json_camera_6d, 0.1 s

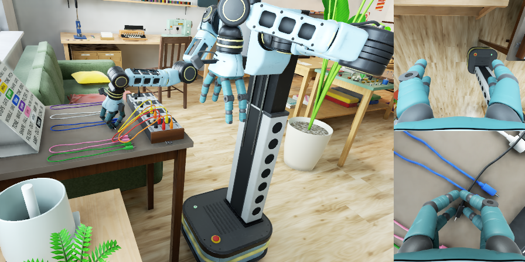R -370 -37 1111, -31 77 56, 54 -34 77, 0, tips 19 -7 131, 19 7 131, -19 15 130, -19 -14 131. L 61 -61 641, -8 89 46, -43 -44 78, 112, tips 19 66 131, 19 -66 131, -19 -66 131, -19 66 131. Base. Camera 525, 8 -89 -46
{"right": {"position": [-0.370, -0.037, 1.111], "rotation": [-0.781, -0.545, 0.306, 0.540, -0.342, 0.769], "gripper": 0.000, "thumb": [0.019, -0.007, 0.131], "index": [0.019, 0.007, 0.131], "middle": [-0.019, 0.015, 0.130], "ring": [-0.019, -0.014, 0.131]}, "left": {"position": [0.061, -0.061, 0.641], "rotation": [-0.898, 0.136, -0.417, -0.432, -0.444, 0.785], "gripper": 0.112, "thumb": [0.019, 0.066, 0.131], "index": [0.019, -0.066, 0.131], "middle": [-0.019, -0.066, 0.131], "ring": [-0.019, 0.066, 0.131]}, "base": [0.000, 0.000, 0.000]}

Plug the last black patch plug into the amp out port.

{"right": {"position": [-0.370, -0.036, 1.112], "rotation": [-0.780, -0.546, 0.304, 0.540, -0.344, 0.768], "gripper": 0.000, "thumb": [0.019, -0.004, 0.129], "index": [0.019, 0.001, 0.128], "middle": [-0.019, 0.008, 0.128], "ring": [-0.019, -0.006, 0.129]}, "left": {"position": [0.061, -0.061, 0.641], "rotation": [-0.898, 0.135, -0.418, -0.432, -0.444, 0.785], "gripper": 0.112, "thumb": [0.019, 0.066, 0.131], "index": [0.019, -0.066, 0.131], "middle": [-0.019, -0.066, 0.131], "ring": [-0.019, 0.066, 0.131]}, "base": [0.000, 0.000, 0.000]}
